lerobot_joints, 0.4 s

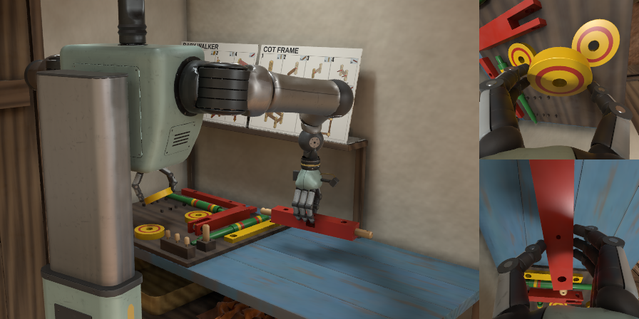R joints 83 25 -102 67 -73 -1 -46, 621 -194 139, 1 -1 -100, -100 3 -1, 39, tips 0 -29 144, 23 28 147, 0 28 147, -23 28 147. L joints 86 66 -109 104 -51 -9 92, 533 344 150, 25 -14 -96, -81 52 -29, 92, tips 0 56 145, 23 -52 147, 0 -54 147, -23 -78 145. Torso joints 826. Base. Camera -1015 -947 731, 83 51 -23, 53 -85 0
{"right_j1.pos": 82.8, "right_j2.pos": 24.7, "right_j3.pos": -102.4, "right_j4.pos": 66.8, "right_j5.pos": -72.8, "right_j6.pos": -1.0, "right_j7.pos": -45.6, "right_grip.pos": 31, "right_thumb_x.pos": 0.0, "right_thumb_y.pos": -28.9, "right_thumb_z.pos": 144.4, "right_index_x.pos": 23.0, "right_index_y.pos": 28.2, "right_index_z.pos": 146.6, "right_middle_x.pos": 0.0, "right_middle_y.pos": 28.0, "right_middle_z.pos": 146.7, "right_ring_x.pos": -23.0, "right_ring_y.pos": 27.9, "right_ring_z.pos": 146.6, "left_j1.pos": 85.6, "left_j2.pos": 65.5, "left_j3.pos": -109.0, "left_j4.pos": 103.8, "left_j5.pos": -51.0, "left_j6.pos": -9.4, "left_j7.pos": 92.2, "left_grip.pos": 73, "left_thumb_x.pos": 0.0, "left_thumb_y.pos": 55.6, "left_thumb_z.pos": 145.0, "left_index_x.pos": 23.0, "left_index_y.pos": -52.0, "left_index_z.pos": 146.7, "left_middle_x.pos": 0.0, "left_middle_y.pos": -54.2, "left_middle_z.pos": 146.8, "left_ring_x.pos": -23.0, "left_ring_y.pos": -77.7, "left_ring_z.pos": 144.9, "t1.pos": 826.4, "forward.pos": 0.0, "left.pos": 0.0, "turn_left.pos": 0.0}

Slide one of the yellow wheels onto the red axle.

{"right_j1.pos": 85.9, "right_j2.pos": 24.6, "right_j3.pos": -105.7, "right_j4.pos": 68.5, "right_j5.pos": -72.1, "right_j6.pos": 1.8, "right_j7.pos": -43.6, "right_grip.pos": 19, "right_thumb_x.pos": 0.0, "right_thumb_y.pos": -5.3, "right_thumb_z.pos": 136.6, "right_index_x.pos": 23.0, "right_index_y.pos": 14.5, "right_index_z.pos": 143.2, "right_middle_x.pos": 0.0, "right_middle_y.pos": 14.3, "right_middle_z.pos": 143.5, "right_ring_x.pos": -23.0, "right_ring_y.pos": 14.2, "right_ring_z.pos": 143.5, "left_j1.pos": 80.4, "left_j2.pos": 60.1, "left_j3.pos": -104.3, "left_j4.pos": 98.3, "left_j5.pos": -42.7, "left_j6.pos": 3.0, "left_j7.pos": 98.8, "left_grip.pos": 61, "left_thumb_x.pos": 0.0, "left_thumb_y.pos": 27.8, "left_thumb_z.pos": 143.2, "left_index_x.pos": 23.0, "left_index_y.pos": -29.9, "left_index_z.pos": 145.8, "left_middle_x.pos": 0.0, "left_middle_y.pos": -32.1, "left_middle_z.pos": 146.0, "left_ring_x.pos": -23.0, "left_ring_y.pos": -77.9, "left_ring_z.pos": 144.8, "t1.pos": 826.1, "forward.pos": -0.1, "left.pos": -0.2, "turn_left.pos": 0.0}
